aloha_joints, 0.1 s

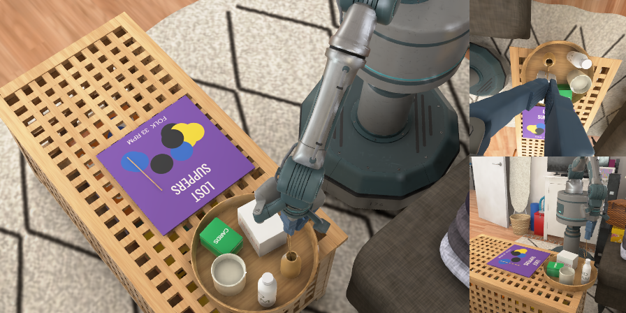R joints -70 62 66 -4 54 127, 280 645 720, 4 -5 -100, 82 57 0, 1. Torso joints 87. Camera 302 1297 2167, 7 -49 -87, -100 -9 -3
[-1.220, 1.088, 1.151, -0.067, 0.935, 2.224, 0.02, 0.087]

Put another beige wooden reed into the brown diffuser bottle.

[-1.221, 1.122, 1.131, -0.068, 0.921, 2.225, 0.00, 0.087]
